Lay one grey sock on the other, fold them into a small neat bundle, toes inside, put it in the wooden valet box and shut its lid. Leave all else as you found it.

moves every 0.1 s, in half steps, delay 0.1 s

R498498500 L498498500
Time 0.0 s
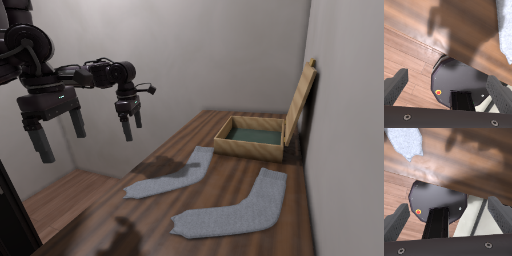C522 R425548350500600500497500400110e340513330 L442569417500600500497500400110e354514438

E501490
E502469
R498500500 E504446
E504437
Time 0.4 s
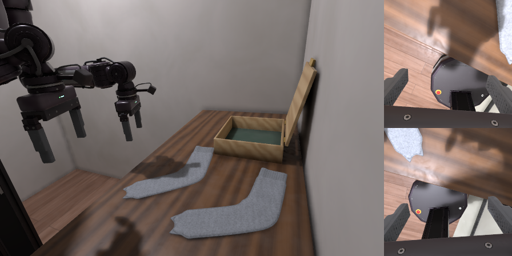C522 R425548350500600500497500400110e340513330 L442569417500600500497500400110e354514438

E504450
hold
hold
hold
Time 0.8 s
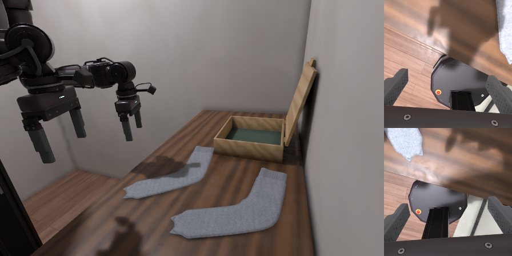C522 R425548350500600500497500400110e340513330 L442569417500600500497500400110e354514438

hold
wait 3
B502503497
B506509489
B511518478
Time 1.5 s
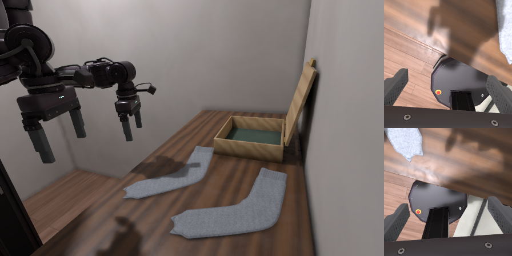C522 R425548350500600500497500400110e340513330 L442569417500600500497500400110e355514439

B516527468
B522534459
B527540451
B530545444
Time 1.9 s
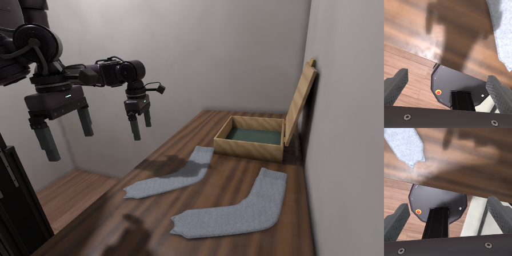C522 R429548353500600500488500401110e343513341 L452569417500600500488500401110e367514447

B533549438
B536552434
B537554432
B537554432
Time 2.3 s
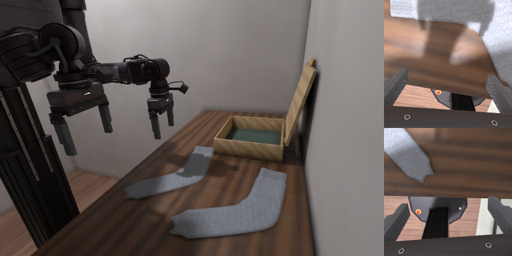C522 R438548357500600500469500405110e351513361 L473569416500600500469500405110e395514461

B536553433
B535552435
B533549439
B530544444
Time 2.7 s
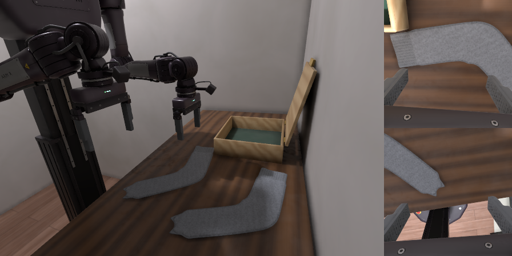C522 R449548359500600500450500413110e364513381 L495569410500600500450500413110e428514470

B526539451
B521533460
B516526469
B511517478
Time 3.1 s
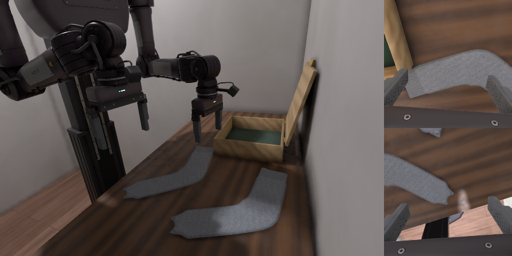C522 R457548359499600500438500422110e377513394 L511569402500600500438500422110e453514472

B506509488
hold
hold
hold
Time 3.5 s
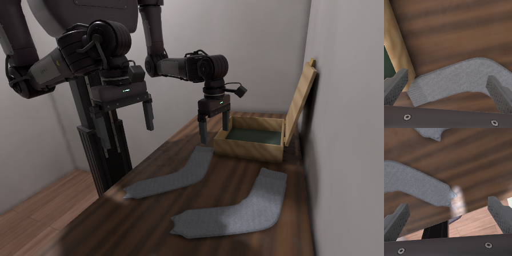C522 R459548359500600500434500425110e380513398 L514569399500600500434500425110e460514472

hold
hold
R535500484491514494485 L532500490495496491485
R565506465483530487470 L562500479489492486470
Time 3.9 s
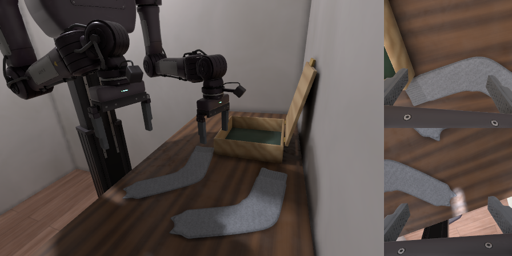C522 R459548359500600500434500425110e380513397 L514569399500600500434500425110e460514472

R579530457488538491500 L584504468486490481500
R582556455495540496460 L597512462484490477460
R574582460499542498460 L599528463484488477460
R562600467499544498460 L597542467483488475460
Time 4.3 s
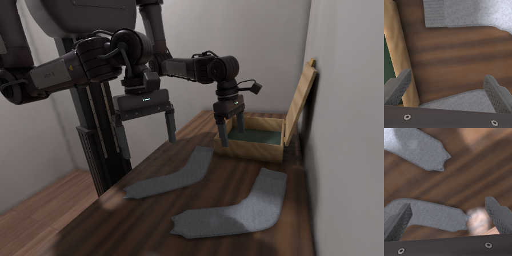C522 R475555350504600491417498445096e388514382 L532571393514599491440501420094e467514468

R552606473495544496469 L588552472483488475471
R542604477491542494466 L578556474484490477470
R531590479491540494500 L562548479485490479500
R526568484492534495500 L546536484486490481500
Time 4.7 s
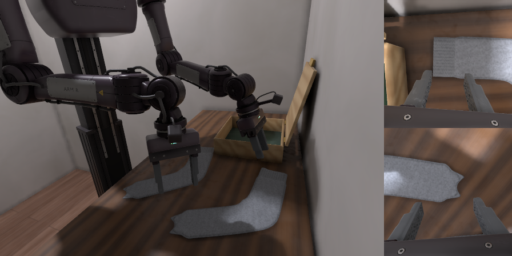C522 R488578343501599487403498475070e399512373 L552582385532593481447501415037e476512462

R514534492495520496500 L523518491
R503508501 L503502498497498495500
R495500503499500498500
hold
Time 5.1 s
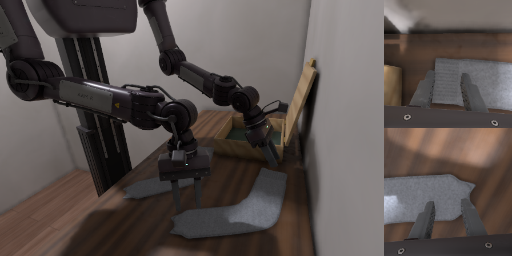C522 R492587341501599483400500491036e405511371 L559587383541589477451500413036e478512460

hold
L500500500
L500500500
hold
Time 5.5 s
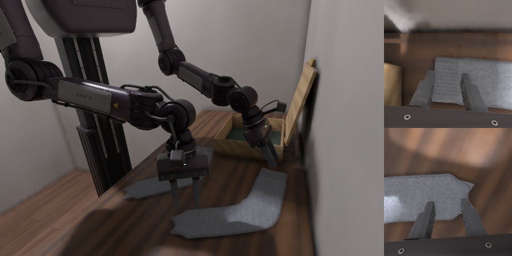C522 R491587341501598483400500491036e405511371 L559587383541588477451500413036e478512460

hold
hold
hold
L497498502
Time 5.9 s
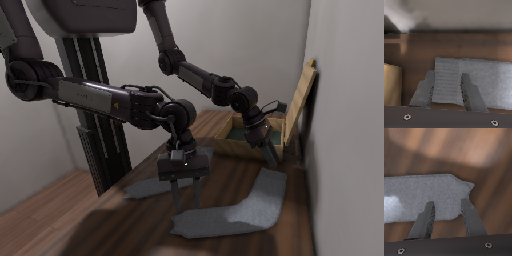C522 R491587341502598483400500491036e405511371 L559587383541588477451500413036e478512460

R497498502 L496496500
hold
hold
hold
R491514501500502500500 L496514500500502500500
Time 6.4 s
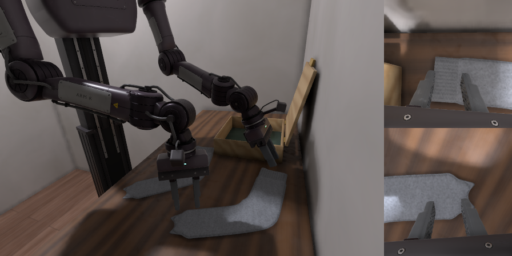C522 R491587341502598483400500491036e404511371 L558587383541588477451500413036e478512460

R485532502 L492530498
R489540502500502500500 L493536497
R496540500500504500500 L497536499500502500500
R498536501 L498532501
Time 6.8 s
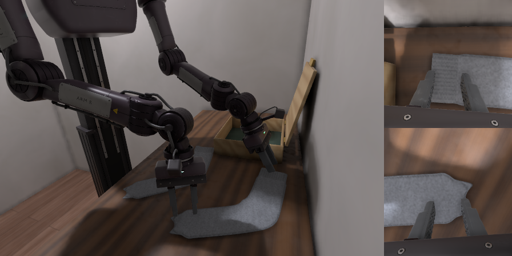C522 R489593341501599483400500492036e405511372 L557593383541588477451500413036e478511458

R498528501 L498528501
R498518501 L498518501
R498512501499500498489 L498510501499500498490
R501508502 L495508499500500500500
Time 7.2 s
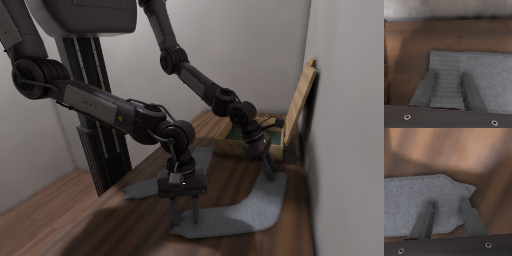C522 R490599341501599483400500493036e408510372 L558599382541588477450500413036e480510456

R505508501500498500490 L491510494501500502490
R510508501501498502490 L489510490
R510508501501500502490 L489508490501500502490
R511508503500500500490 L489508490499500503490
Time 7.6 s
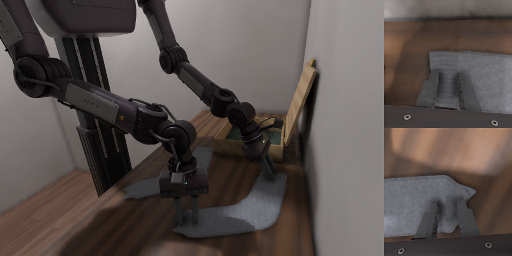C522 R491600341501598483400500493025e410509372 L557599381541588476450500413026e481510454

R508508502500500500490 L490508492499500503490
L491508496
R496508500501500502492 L493510500501502502492
R496508500500500500492 L494510501501502502492
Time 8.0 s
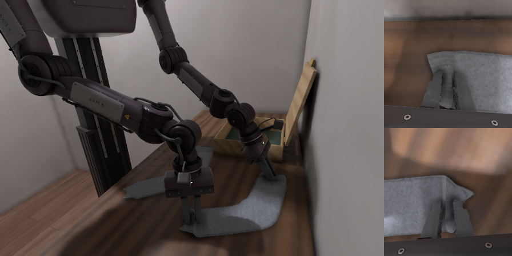C522 R494600342502598483400500493015e413508372 L556599379541588476450500413016e480510453

R496508500500500500492
R496508500501500502495
hold
hold
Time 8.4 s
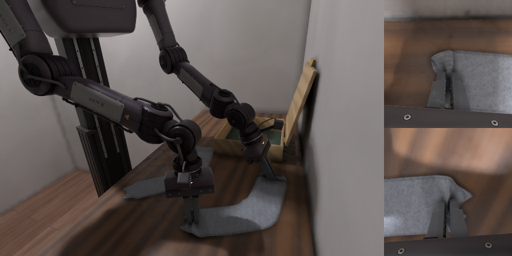C522 R494600342502599483400501493005e413508372 L556599379541588476450500414007e481510453

hold
R494508501498500501490
hold
hold
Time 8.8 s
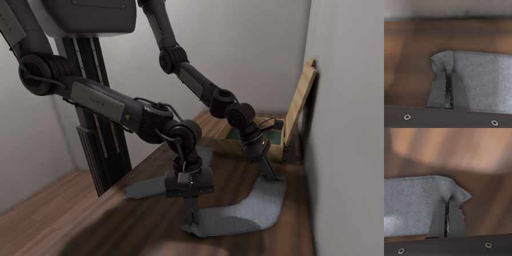C522 R494600342502598483400500493003e413508372 L556599379541588476450500414007e481510453

R492492502503498501500 L490490506503498505500
R490474503504494502500 L486466511504494507500
R491450505505492501500 L487436513502492508495
R487434510505492501500 L480418517503494510500
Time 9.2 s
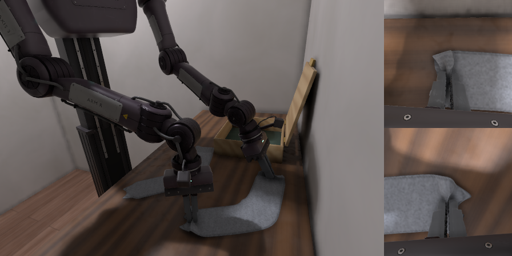C522 R493597342501599484400500491003e411509372 L555596380539590478452500412006e479511455

R484424512505492501500 L474410523505494509500
R482420513505492501500 L469412530505492509500
R476424519505492501500 L457428540505490511500
R467432527507492503500 L443446553505490511500
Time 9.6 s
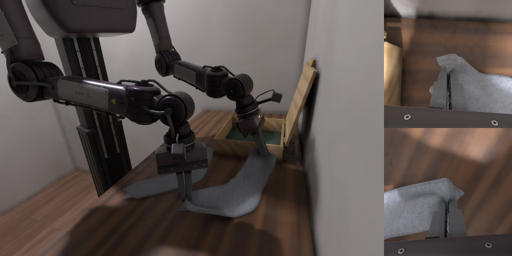C522 R490581344502599488401500485003e403512374 L550577384534593483456499410003e473513463

R453450538507490503500 L431466563506492510500
R440468548507490503500 L424482567506492510500
R433484552505492501500 L423494570505492511500
R432498550507492500500 L425502569505492511500
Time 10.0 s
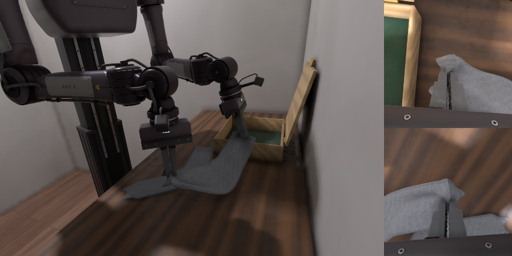C522 R481570352501600493402499478003e392514379 L536569397527596488463499407003e466514475

R439508546508492502500 L429510564506492510500
R451512539507492503500 L437514557506492510500
R464514529504492502500 L453514545505492509500
R475512520503494501500 L467510530504494507500
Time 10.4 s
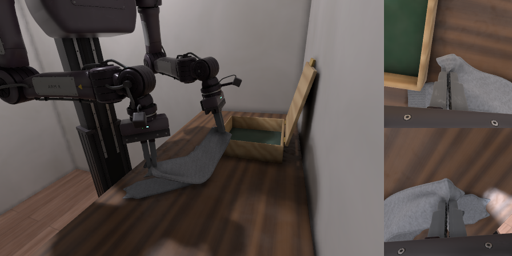C522 R468570362500600498404500472003e380514386 L520570411520598493468499405003e456512487

R486506511503496501500 L481506514503496505500
hold
hold
hold
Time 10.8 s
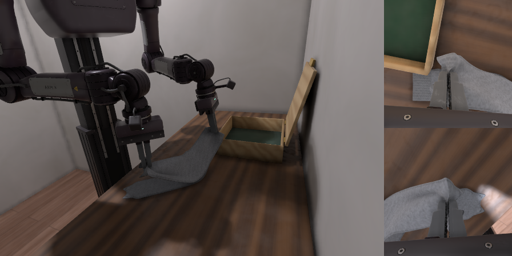C522 R464572365500600500405500469003e377514388 L516572415516599495471500404003e454511490

hold
hold
hold
hold
R488518512 L489518513
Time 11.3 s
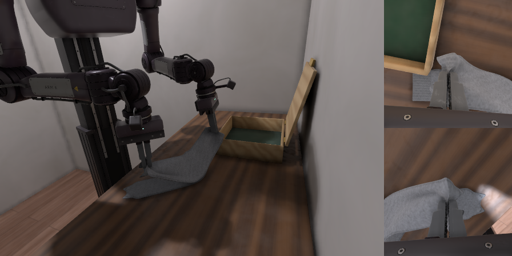C522 R464572365500600500405500469003e377514388 L516572415516599495471500404003e454511490

R477538523 L480538529
R471550529 L471548537499498503500
R468554531 L466552537
R469554530 L470554535501500502500
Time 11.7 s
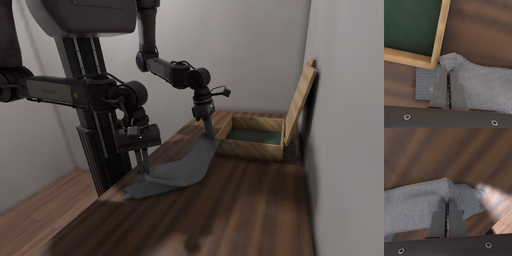C522 R460581370499600500405499469003e373513388 L511580421515599495472499404003e447510491

R473554526e482496494 L475554529
R477552521e489498493 L479552522501500502500
R483546515e493498497 L482546516501500502500
R487536513e497500499 L485538509
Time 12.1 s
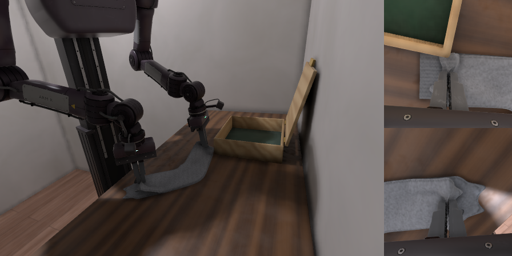C522 R454593375500600500405499469003e369512387 L506592427514599496472500404003e440508491

R490528511e499500498 L489530505
R492522507e502500499 L491520501
R498514504500500500513e503500498 L496514500500500500513
R497506502 L497508502
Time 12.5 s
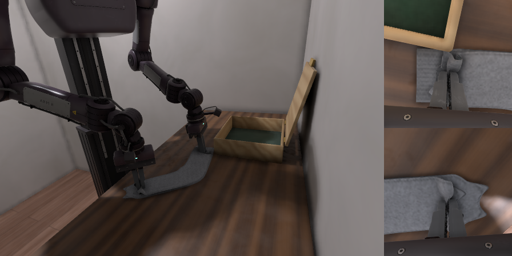C522 R453599377500600500405500469003e369512387 L504598428514599496471500404003e439508489

R496502500 L498504504
R496502500
hold
hold
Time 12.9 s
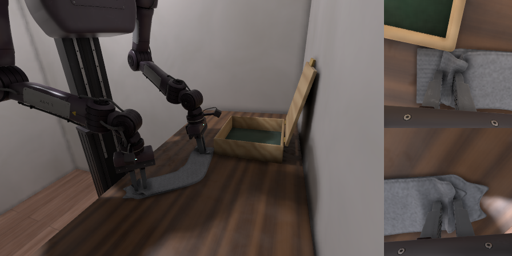C522 R452599377500600500405500469015e369512387 L504599428513599496472500404016e439508489

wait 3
R496502500500500500512 L498502504500500500513
R493502500500500500524 L500502507500500500525
R489500497 L502500511
R486500497500498500530 L501500513500500500530
R485502498 L501502513
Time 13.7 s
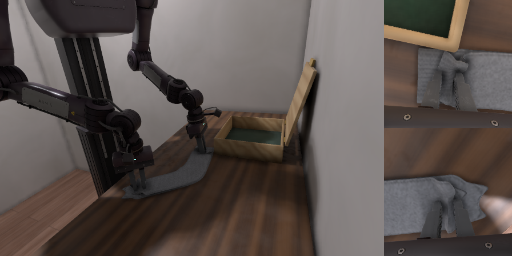C522 R451599376500600500405500469016e368512387 L504599429513599496472500404024e439508489

R485500498500500500500 L501502513
R486498497 L503498512
R489494497 L503494512
R492482498 L502482511
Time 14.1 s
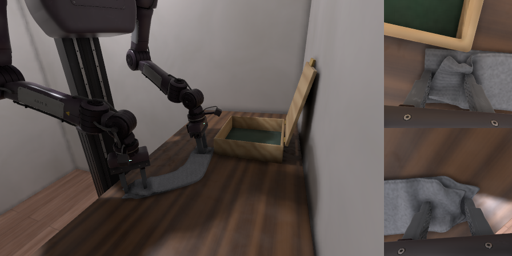C522 R449599376500600500405500469046e365511388 L505599431513599496471500404046e437508490

R496470500 L500466504500502500500
R497456499497500499500 L497440499500510500500
R498442497496500498500 L492418491499520498500
R495436484496500498500 L467422469499528498500
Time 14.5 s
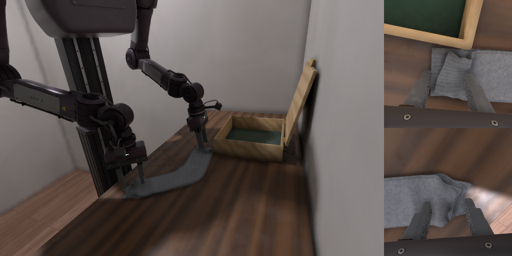C522 R448593375500600499405500469046e362510388 L505591432513599495468500405046e436506493

R492438467495500499500 L441440442500530500500
R491454447495500499500 L425466426500532500500
R488474430495500499500 L419484421500534500503
R487486424495500499500 L418496419498534501500
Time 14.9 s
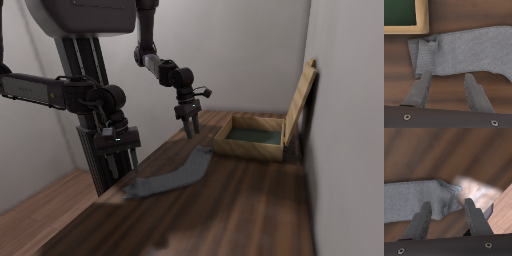C522 R446580368502600496405500469046e358509388 L494578421513599492448500415046e445505502

R485492422495500499500 L418502419497534499500
R483496422493500500500 L415502418497536499500
R483496422492500498500 L414504421500536500500
R484496421493500497500 L413506419498534501500
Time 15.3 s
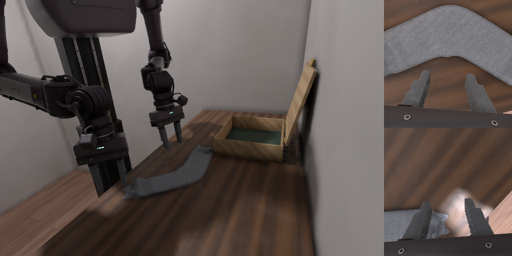C522 R443578350503600491405500469046e360509391 L476578403511599488427500432049e461509497

R486498422493500497500 L416510420497534499500
R487500428495500499500 L419516421497532499500
R487500436495500499500 L424520425498530501500
R489498451495500499500 L436520441498528501500
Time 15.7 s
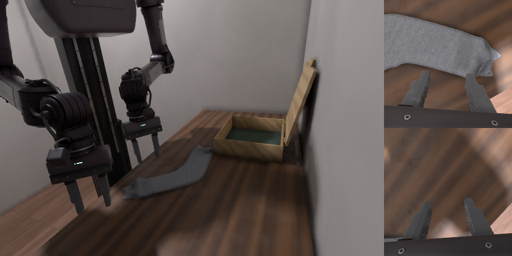C522 R440578333504599487405500468046e365511391 L458581385508599485412500453049e465513481

R492496467495500499500 L454518460497524499500
R497496483 L477510481498514501500
hold
hold
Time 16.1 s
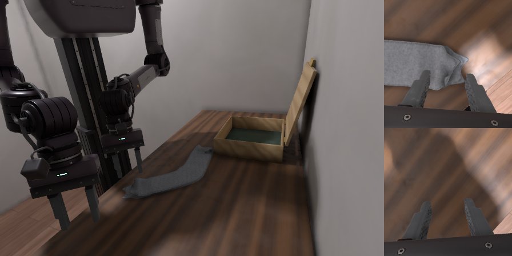C522 R439578324506599484405500468046e367511390 L448585375506599484405500468049e461514471

hold
hold
R499500503
L501500502
